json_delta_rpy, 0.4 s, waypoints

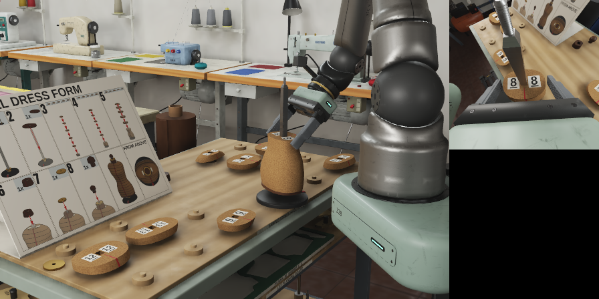R 137 -319 156, 69 13 -71, 17 -99 -1, 97. Base. Camera 580 881 492, -24 -93 -27, -97 25 -1

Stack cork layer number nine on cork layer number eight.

{"arm": {"position": {"x": -13.1, "y": -1.6, "z": 14.6}}}
